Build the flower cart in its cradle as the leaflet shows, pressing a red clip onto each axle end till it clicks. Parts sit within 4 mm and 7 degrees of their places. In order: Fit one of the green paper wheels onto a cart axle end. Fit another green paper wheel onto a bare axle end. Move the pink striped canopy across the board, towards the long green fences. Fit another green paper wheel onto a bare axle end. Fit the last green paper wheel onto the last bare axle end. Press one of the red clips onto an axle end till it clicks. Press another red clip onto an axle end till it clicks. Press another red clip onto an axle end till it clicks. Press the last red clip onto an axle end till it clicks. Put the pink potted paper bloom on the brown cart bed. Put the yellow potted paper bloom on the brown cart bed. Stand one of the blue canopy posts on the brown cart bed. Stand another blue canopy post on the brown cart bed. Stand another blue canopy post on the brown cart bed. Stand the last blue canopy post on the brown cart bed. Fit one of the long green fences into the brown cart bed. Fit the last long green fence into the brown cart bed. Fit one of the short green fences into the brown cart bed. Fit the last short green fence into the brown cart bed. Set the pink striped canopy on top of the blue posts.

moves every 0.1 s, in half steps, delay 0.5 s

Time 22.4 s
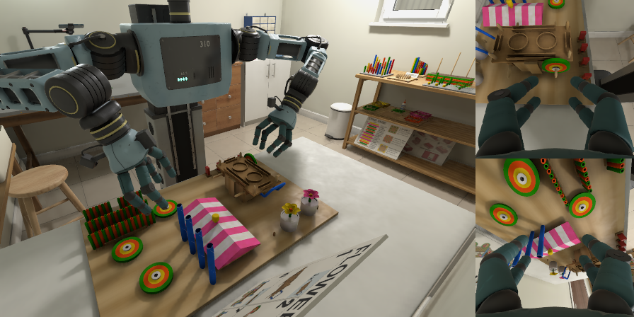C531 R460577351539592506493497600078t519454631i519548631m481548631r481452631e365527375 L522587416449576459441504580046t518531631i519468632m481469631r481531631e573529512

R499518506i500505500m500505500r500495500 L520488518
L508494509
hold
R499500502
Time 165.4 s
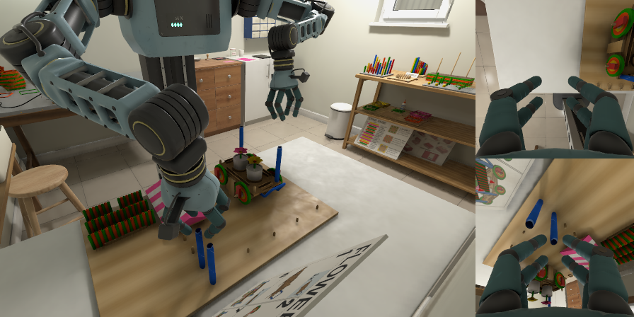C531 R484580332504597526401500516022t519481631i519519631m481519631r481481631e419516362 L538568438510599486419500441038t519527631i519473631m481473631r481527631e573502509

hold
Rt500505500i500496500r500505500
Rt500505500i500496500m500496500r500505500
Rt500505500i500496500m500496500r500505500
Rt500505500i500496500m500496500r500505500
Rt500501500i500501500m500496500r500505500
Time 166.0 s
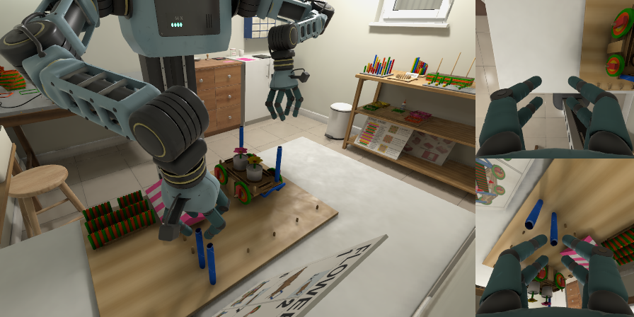C531 R484581332504597525401500516021t519482631i519519631m481518631r481482631e419516362 L538568438510599486419500441038t519527631i519473631m481473631r481527631e573502509

Rm500496500r500505500
Rm500496500r500505500
Rm500496501
Rm500496501
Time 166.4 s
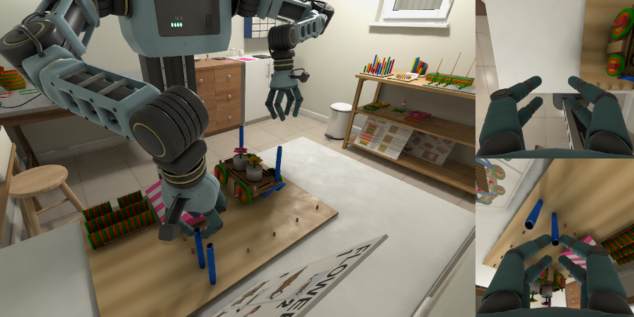C531 R484581332504597525401500516010t519488631i519514631m481513631r481489631e419516362 L538568438510599486419500441038t519527631i519473631m481473631r481527631e573502509

Rt500502499i500498499m500499499r500502499
Rt500505498i500494498m500495497r500507497
hold
R499496502r500506498
R499482502t500503499m500496498r500505498
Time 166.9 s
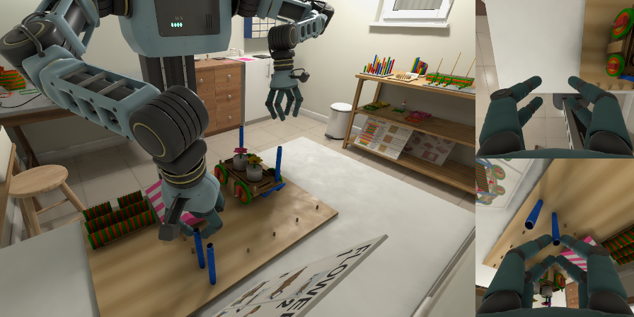C531 R484581332504597525401500516011t519489631i519516631m481508631r481494631e419516362 L538568438510599486419500441038t519527631i519473631m481473631r481527631e573502509

R499466502
R499446502
R499438506
R515440527
R535450557e507500499
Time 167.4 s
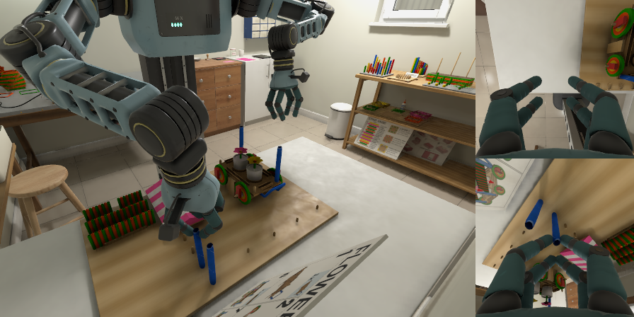C531 R484581332504597525401500516008t519490631i519515631m481508631r481495631e419516362 L538568438510599486419500441038t519527631i519473631m481473631r481527631e573502509

R557454590m500495498e519508504
R574456616i500494498e530512508
R584452631e542512510
R589450638
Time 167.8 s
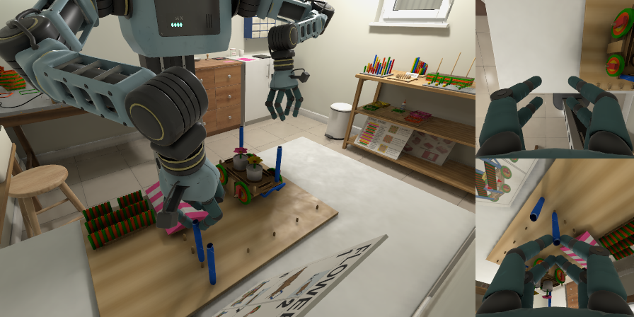C531 R484576332504597525401500516008t519490631i519515631m481508631r481495631e418514361 L538568438510599486419499441038t519527631i519473631m481473631r481527631e573502509

R589450638
R583454633
R565476604
R543500573
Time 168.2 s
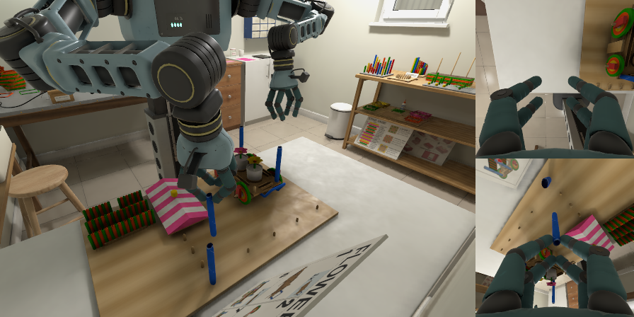C531 R489568340504597525401500516008t519490631i519515631m481508631r481495631e419514361 L538568438510599486419500441038t519527631i519473631m481473631r481527631e573502509

R523514541
R510516519
R502510508
R500504504
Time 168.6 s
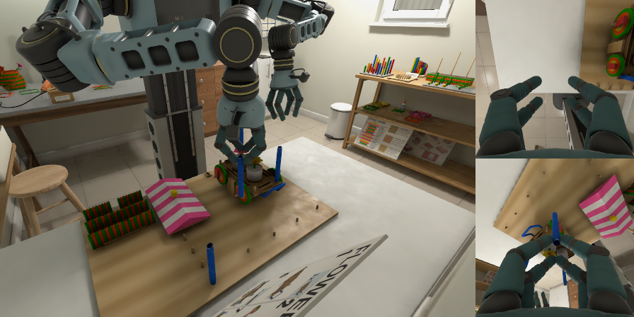C531 R505560363504597525401500516008t519490631i519514631m481508631r481495631e427515363 L538568438510599486419500441038t519527631i519473631m481473631r481527631e573502509

hold
hold
hold
hold
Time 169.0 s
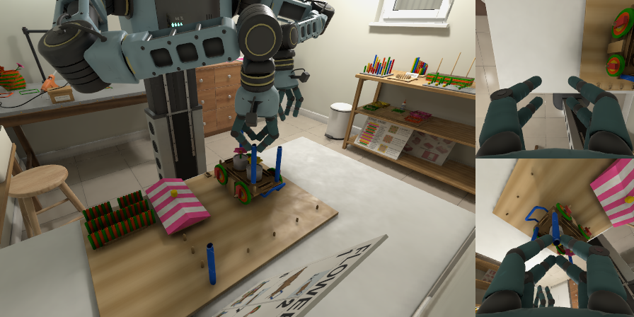C531 R511560372504597525401500516008t519490631i519514631m481508631r481495631e432516365 L538568438510599486419499441038t519527631i519473631m481473631r481527631e573502509

R496502500501498498500
R497506498502500497500
R497512498
R497516501
R497520501
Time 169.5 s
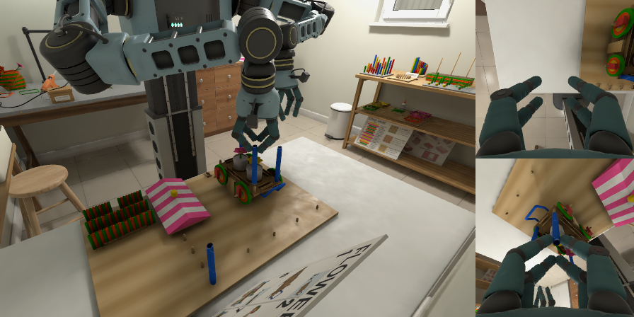C531 R511561373504597525401500516008t519490631i519514631m481508631r481495631e433517365 L538568438510599486419499441038t519527631i519473631m481473631r481527631e573502509

R497524501
R497524501
R497522501
hold
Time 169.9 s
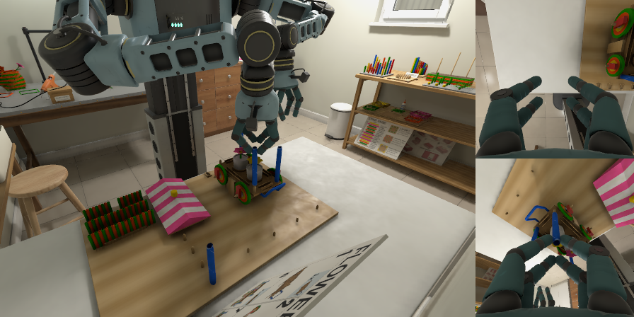C531 R511562373505596526401501516008t519490631i519514631m481508631r481495631e432517366 L538568438510599486419499441038t519527631i519473631m481473631r481527631e573502509

hold
hold
hold
hold
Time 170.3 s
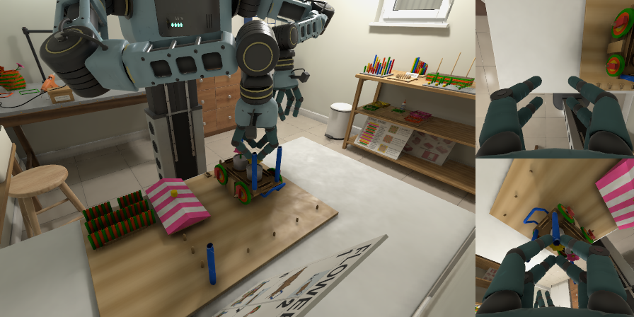C531 R511565373505596526401501516008t519490631i519514631m481508631r481495631e432518366 L538568438510599486419499441038t519527631i519473631m481473631r481527631e573502509

hold
Rt500502500i500497499m500497499r500503499
R497496501t500499500i500499500m500499500r500499500
Rt500498500i500502500m500502500r500498500
R497494501t500496500i500505500m500504500r500496500
R497490501t500492500i500510500m500510500r500487500
R497482498i500508500
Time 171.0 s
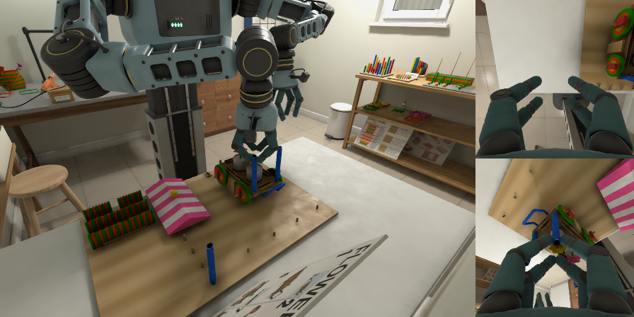C531 R511567373506596526401501516008t519490631i519514631m481508631r481495631e432519366 L538568438510599486419499441038t519527631i519473631m481473631r481527631e573502509

R492466486i500502500
R482452467i500497500
R465456427
R450472391m500501500
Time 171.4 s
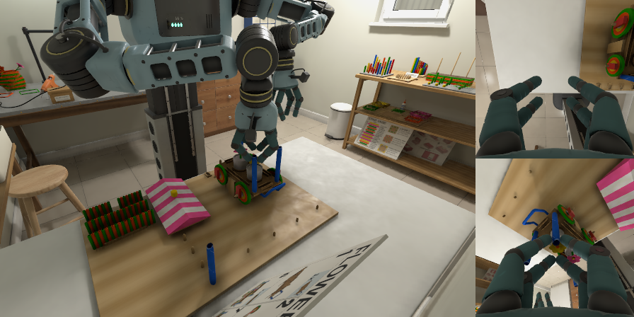C531 R511567373506596526401501516012t519488631i519516631m481510631r481493631e432519366 L538568438510599486419499441038t519527631i519473631m481473631r481527631e573502509

R438494366499498502500
R434510354
R433524351
R434536354
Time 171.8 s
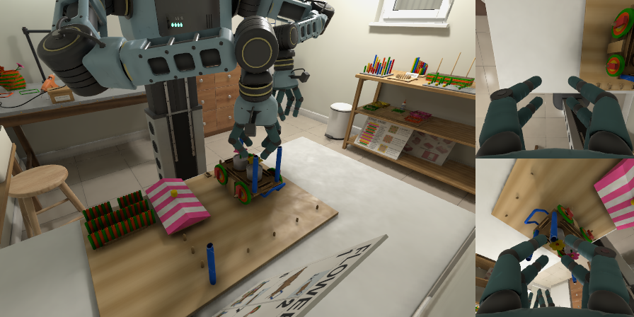C531 R510563371506596526401501516025t519481631i519522631m481518631r481482632e431517365 L538568438510599486419499441038t519527631i519473631m481473631r481527631e573502509

R437550360
R442560375
R458564409
R472562445
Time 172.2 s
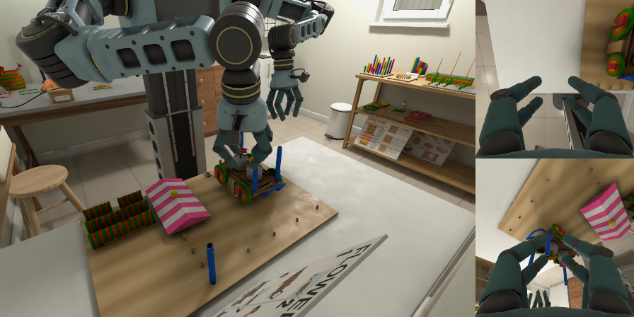C531 R502560353505596526401501516022t519481631i519519631m481519631r481481632e427513362 L538568438510599486419499441038t519527631i519473631m481473631r481527631e573502509

R486546476496500502500
R492530493
hold
hold
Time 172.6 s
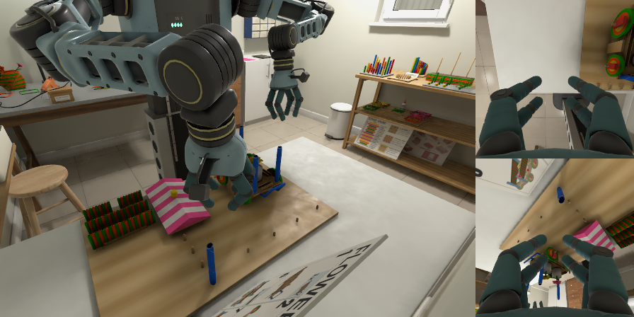C531 R493567331505596527401501515022t519481631i519519631m481519631r481481632e429510361 L538568438510599486419500441038t519527631i519473631m481473631r481527631e573502509

hold
hold
hold
R498512503
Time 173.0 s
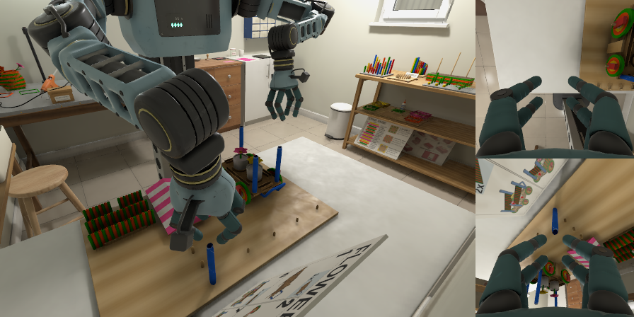C531 R490575324504596527401500515022t519481631i519519631m481519631r481481632e434510363 L538568438510599486419500441038t519527631i519473631m481473631r481527631e573502509

R496524502498500499500
R496532502
R496530502
R496520502
hold
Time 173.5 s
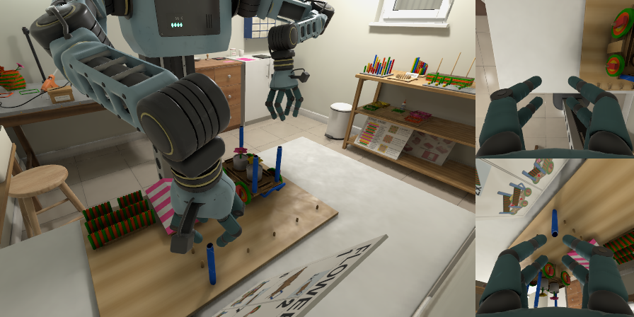C531 R490575324504597526401500515022t519481631i519519631m481519631r481481632e434510363 L538568438510599486419500441038t519527631i519473631m481473631r481527631e573502509

hold
hold
hold
Rt500505500i500496500m500495500r500506500
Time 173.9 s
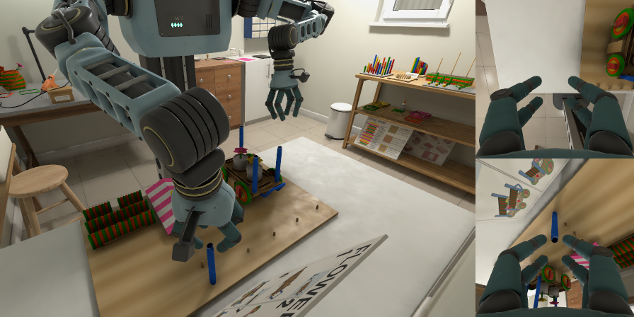C531 R490579324504597526401500515022t519481631i519519631m481519631r481481632e435511364 L538568438510599486419499441038t519527631i519473631m481473631r481527631e573502509

hold
Rt500506500i500496500m500495500r500506500
Rt500506500i500496501m500495500r500506500
Rt500506500i500496501m500495500r500506500
Rt500506500i500495500m500495500r500506500
Rt500500499i500499500m500495500r500506500
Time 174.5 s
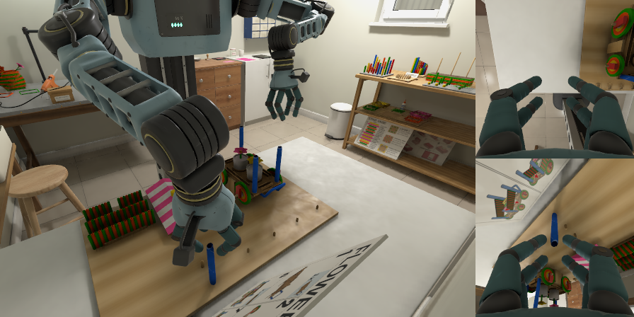C531 R490581324504597525401500515021t519482631i519519631m481518631r481482632e435512364 L538568438510599486419499441038t519527631i519473631m481473631r481527631e573502509

Ri500499499m500495500r500505499
Rm500495500
Rt500506499i500493498m500496498r500505498
Rt500507498i500491497m500495497r500506497
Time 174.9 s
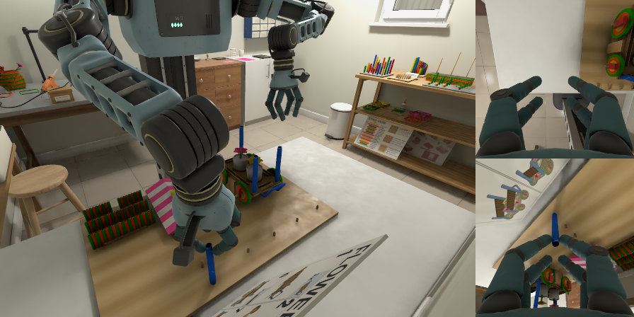C531 R490581324504597525401500515010t519489632i519515632m481512631r481489632e435512364 L538568438510599486419499441038t519527631i519473631m481473631r481527631e573502509

hold
R498490503
R498474503
R499456502t500505499
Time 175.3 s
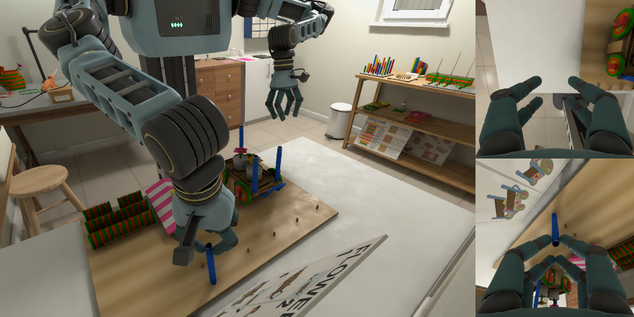C531 R490581324504597525401500515010t519488631i519515632m481508632r481494632e435512364 L538568438510599486419499441038t519527631i519473631m481473631r481527631e573502509

R496440502
R498438520
R495450553
R497462595
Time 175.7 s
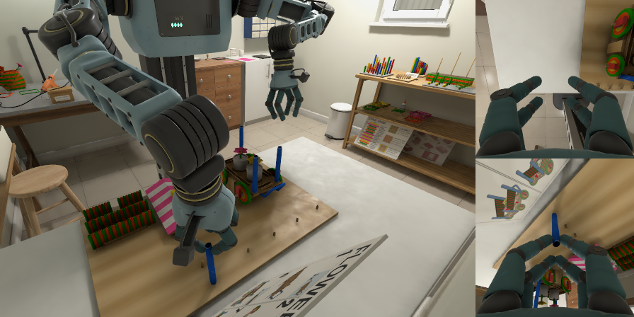C531 R490581324504597525401500515008t519490631i519514632m481507631r481495631e435512364 L538568438510599486419499441038t519527631i519473631m481473631r481527631e573502509

R495468633e413536499
R494468660
R493468673
R492468680
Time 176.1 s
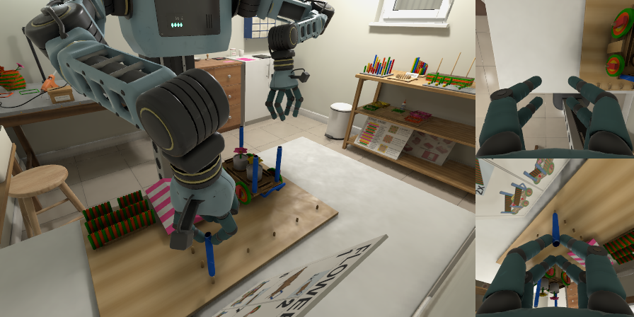C531 R490575324504597525401500515008t519490632i519514632m481508631r481495631e431510362 L538568438510599486419499441038t519527631i519473631m481473631r481527631e573502510

R493468682
R494468681
R495468682
R495468679
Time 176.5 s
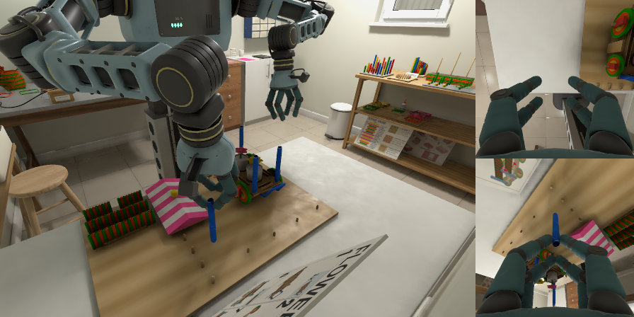C531 R490568340504597524401501515008t519490632i519514632m481508631r481495631e418514361 L538568438509599486419499441038t519527631i519473631m481473631r481527631e573502510

R495468679
R494480656
R495500617
R497516574
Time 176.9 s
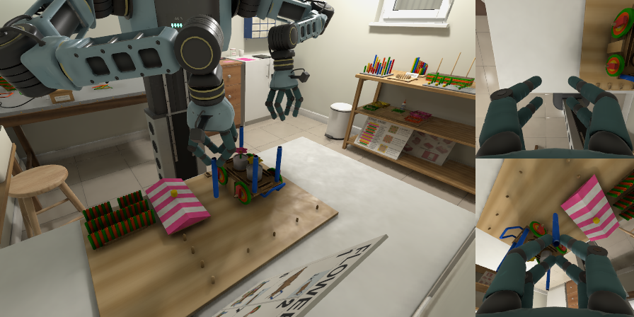C531 R489563367505597524401501516008t519490632i519514632m481508631r481495631e411518362 L538568438510599486419499441038t519527631i519473631m481473631r481527631e573502509

R498518540
R498514520
R497506510
hold
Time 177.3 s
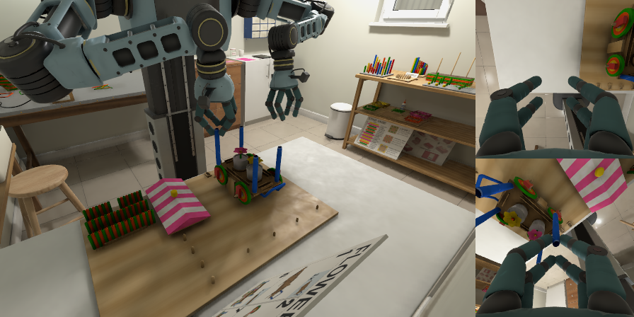C531 R489559391505597524401501516008t519490632i519514632m481508631r481495631e413521364 L538568438510599486419499441038t519527631i519473631m481473631r481527631e573502509

R498500503
hold
hold
R496504502499500497500
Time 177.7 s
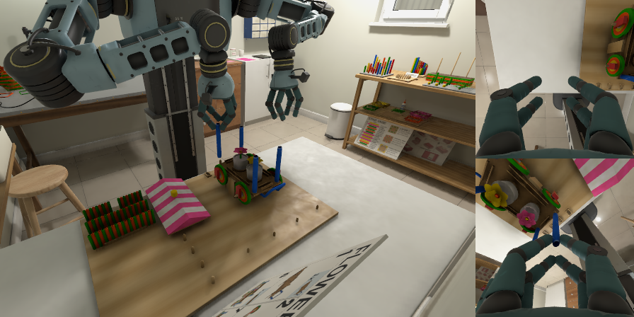C531 R489560403504597525401500516008t519490632i519514632m481508631r481495631e415523366 L538568438510599486419499441038t519527631i519473631m481473631r481527631e573502509

R496506502499500495500
R496512502
R497516501
R497522501
R497526501
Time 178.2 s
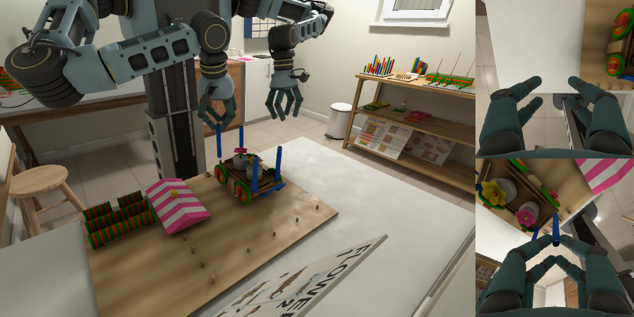C531 R489561403504597525401500515008t519490632i519514632m481508631r481495631e415524366 L538568438510599486419499441038t519527631i519473631m481473631r481527631e573502509

R497524501
R497522501
R497514501
R497508501498500499500
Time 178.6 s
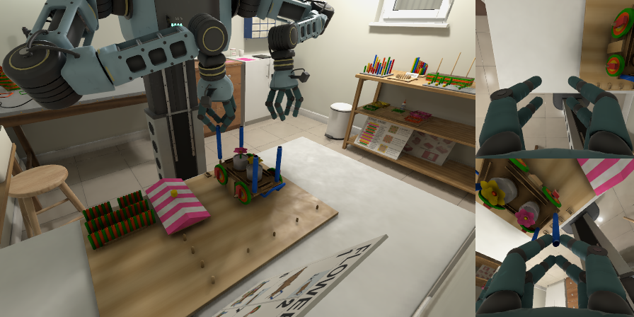C531 R488562404506597525401502515008t519490632i519514632m481508631r481495631e414524366 L538568438510599486419499441038t519527631i519473631m481473631r481527631e573502509

hold
hold
hold
R499498502t500504498i500494498m500497498r500504498
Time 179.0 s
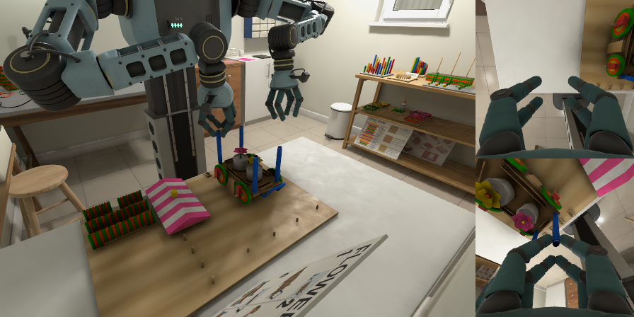C531 R488566403506597525401503515008t519490632i519514632m481508631r481495631e413525367 L538568438510599486419499441038t519527631i519473631m481473631r481527631e573502509

R499496502t500501499i500498499m500499499r500501499
R499492502t500499500i500501500m500501500r500499500
R496484500500502500500t500497500i500503500m500503500r500497500
R484468488499506502500t500495500i500505500m500505500r500495500
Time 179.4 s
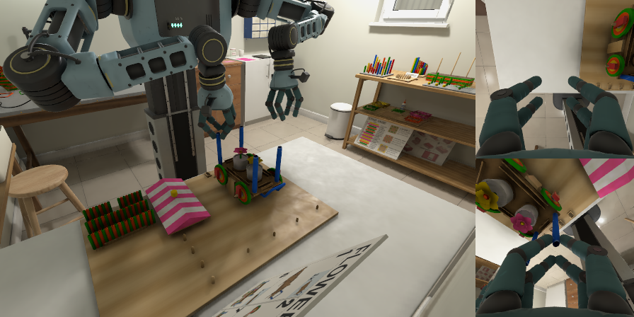C531 R488567403507597524401503515008t519490632i519514632m481508631r481495631e413526367 L538568438510599486419499441038t519527631i519473631m481473631r481527631e573502509

R468454470497514505500t500491499i500509499m500509500r500488500
R439458438494522506500t500493499i500504499
R412474408492530509500t500496499i500500499
R390494386491534511500i500497500
R379510378491538511500t500501500
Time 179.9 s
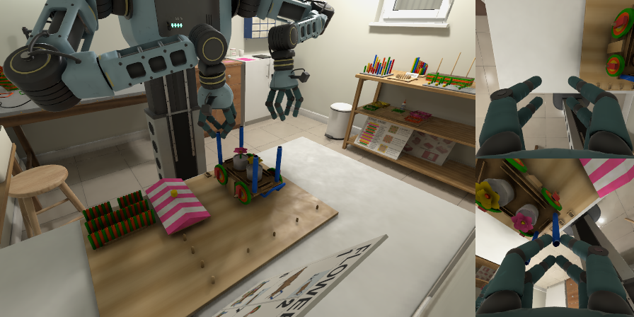C531 R488567403507597524401503515010t519489632i519515632m481509631r481494631e413525367 L538568438510599486419499441038t519527631i519473631m481473631r481527631e573502509

R374524373490538510500
R376534374489540512500m500501500
R378542375487542511500
R381550377487544511500
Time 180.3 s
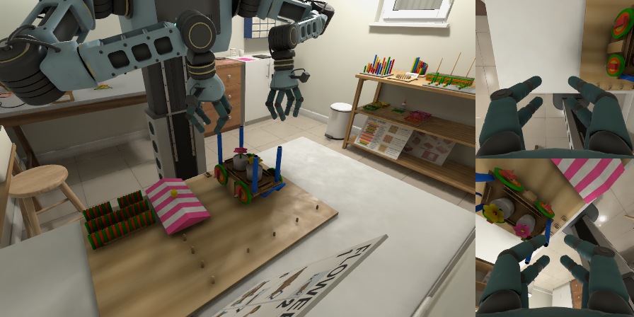C531 R482561396507598521403501525024t519481631i519521631m481517631r481483631e405521365 L538568438509599486419499441038t519527631i519473631m481473631r481527631e573502509

R382562380485546510500
R386572382485548510500
R392582390483548509500
R402590401484548507500
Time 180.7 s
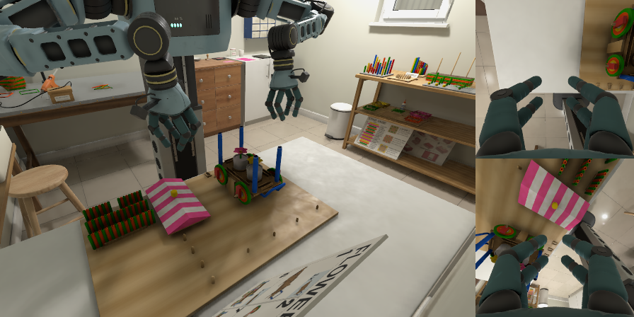C531 R463563377505599516410498544021t519482631i519519631m481518631r481482631e384512367 L538568438510599486419499441038t519527631i519473631m481473631r481527631e573502509

R426588428485538505500
R452580454491526504500
R475556479
R491534492
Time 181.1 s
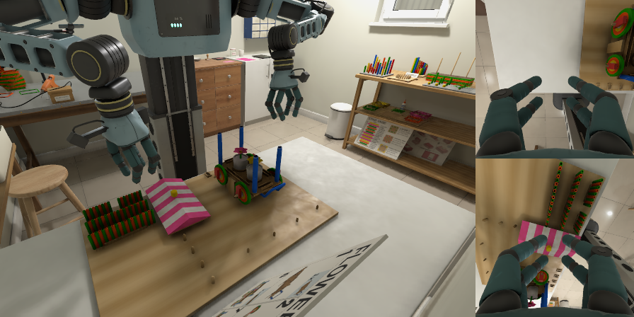C531 R448571360503599509421497562021t519482631i519519631m481519631r481482631e371503372 L538568438510599486419499441038t519527631i519473631m481473631r481527631e573502509

R498516499497502501500
hold
hold
hold
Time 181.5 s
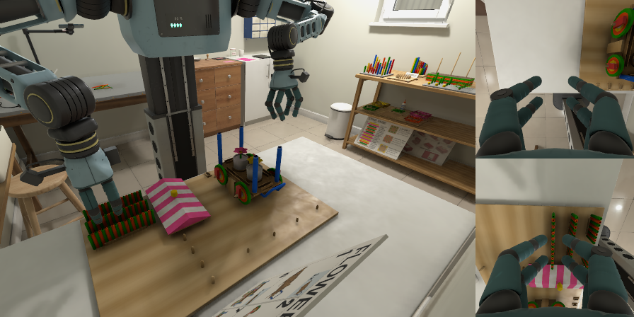C531 R433586344501600502439499580021t519482631i519519631m481519631r481482631e368502374 L538568438510599486419500441038t519527631i519473631m481473631r481527631e573502509

hold
hold
hold
R501498503
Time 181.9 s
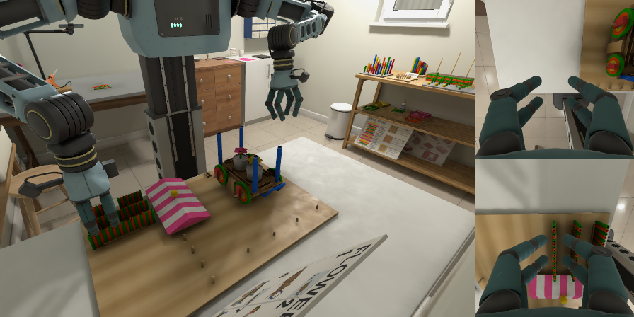C531 R431590343500600501441500581021t519482631i519519631m481519631r481482631e369504374 L538568438510599486419500441038t519527631i519473631m481473631r481527631e573502509

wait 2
R501514503i500497499m500498500r500502500
R502526501t500503499i500493498m500495498r500506498
R501534503t499500500i500498499m500499500r500502500
R501532503t500503500i500495499m500495499r500505499
R499522502t500499501i500500501m500501501r500500501
Rt500502499i500496499m500496499r500504499
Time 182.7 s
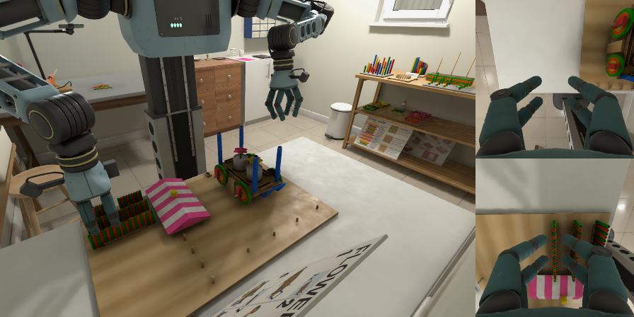C531 R432590343500600500442500581021t519482631i519519631m481519631r481482631e369504374 L538568438510599486419500441038t519527631i519473631m481473631r481527631e573502509

Rt500501500i500500501m500500501r500501500
Rt500503499i500496499m500496499r500504499
Rt500499500i500500501m500500501r500500501
Rt500502500i500496499m500496499r500503499
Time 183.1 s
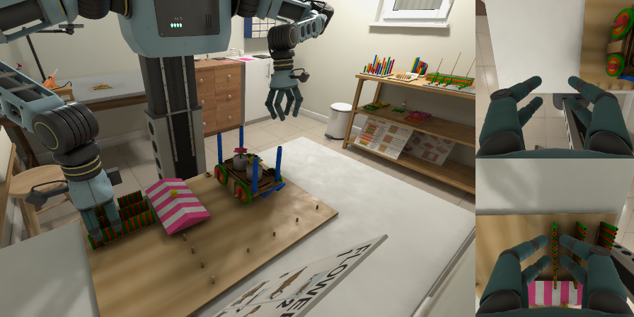C531 R432595343500600500442500581014t519483630i519514630m481515630r481486630e370507374 L538568438510599486419500441038t519527631i519473631m481473631r481527631e573502509

Rt500502501i500497501m500497501r500502501
Rr500503501
Rt500503501i500497501m500497501
Rt500504500i500502500m500496500r500498500
Rt500505500i500502500m500495500r500498500
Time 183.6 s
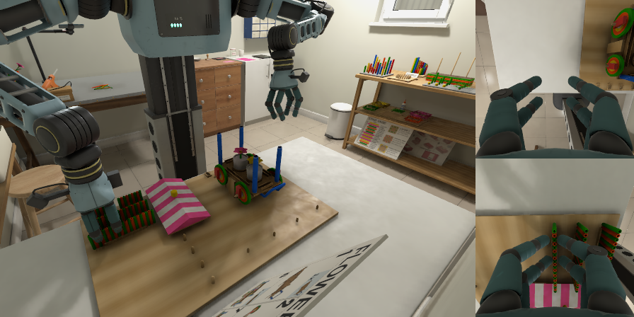C531 R432596343500600500442500581011t519485630i519512630m481513630r481488630e370507374 L538568438510599486419500441038t519527631i519473631m481473631r481527631e573502509

Rt500503500m500500499
Rt500503499i500493498m500495498r500507498
Rt500505497i500488496m500490495r500512496
R499498502t500507496i500485494m500485493r500515494
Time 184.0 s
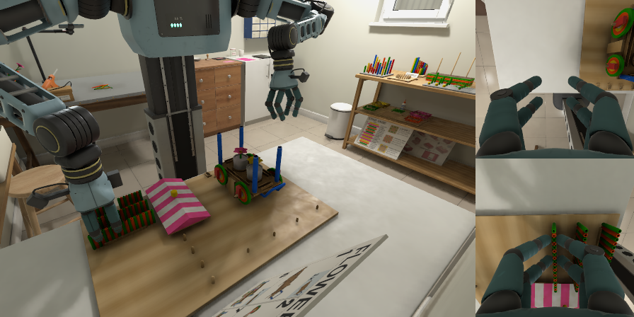C531 R432596343500600500442500581005t519488631i519509631m481510631r481489631e370507374 L538568438510599486419500441038t519527631i519473631m481473631r481527631e573502509

R499488502
R499476502i500488495m500487494r500512495
R499464502
R502454504498498499500
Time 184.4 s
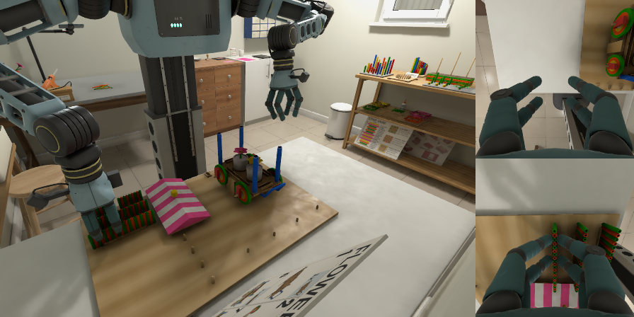C531 R432596343500600500441500581003t519490631i519510631m481509631r481490631e370507374 L538568438510599486419500441038t519527631i519473631m481473631r481527631e573502509

R519442511499486502500
R538428522498472503500
R561410535498456508500
R582396547494444510500
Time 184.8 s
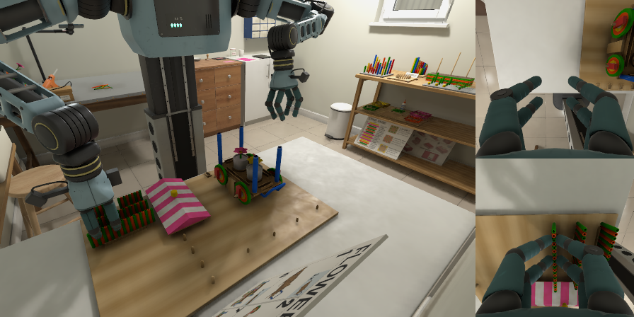C531 R432594343500600500442500581002t519490630i519508631m481508631r481491631e370507374 L538568438510599486419500441038t519527631i519473631m481473631r481527631e573502509

R597388556495436513500
R606386560495434513500
R614392563497434514500
R619398566498434515500e628532449
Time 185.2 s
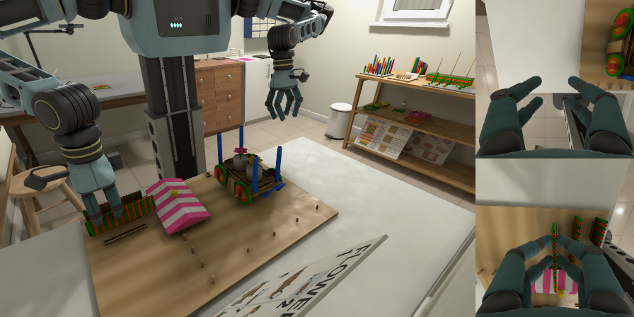C531 R435585344499600499435500576002t519490630i519508631m481508631r481491631e369504374 L538568438510599486419500441038t519527631i519473631m481473631r481527631e573502509

R626406570498434515500e647506444
R631412573500436516500e662472443
R635422575500438516500e669440449
R635430577500440516500e673416463
